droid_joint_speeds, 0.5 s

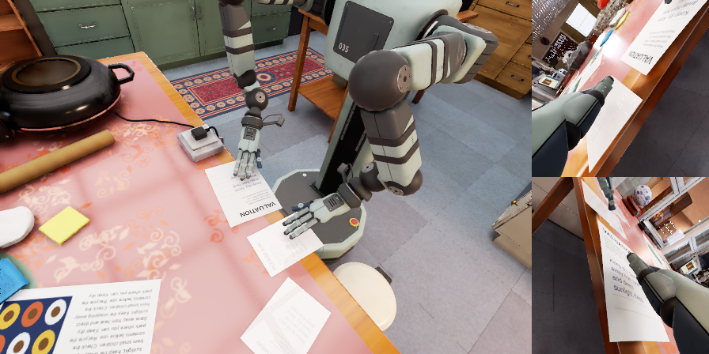R joints 103 6 11 115 -35 43 -69, 432 -33 751, 19 15 -97, 68 69 25, 21, tips 47 87 62, 22 120 82, 5 121 93, -15 122 82. L joints 98 -3 -30 124 -76 60 -59, 416 226 755, 20 -3 -98, -96 21 -21, 21, tips 46 -87 62, 23 -120 83, 4 -122 93, -15 -121 83. Torso joints 693. Camera 755 405 1334, -44 -49 -76, -80 59 9

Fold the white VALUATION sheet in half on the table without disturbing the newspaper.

[-0.49, 0.28, -0.26, 0.12, -1.12, -0.17, -1.44, 0.70, 0.000, 0.000, 0.000, -0.001, -0.002, 0.000, -0.003, 0.006, -0.005, 0.000, 0.000, 0.000, 0.14, 0.20, 0.11, -0.09, 0.08, -0.62, -0.49, 0.70, 0.000, 0.000, 0.000, 0.000, 0.000, -0.002, 0.000, -0.005, -0.005, 0.000, 0.000, 0.002, 0.001]
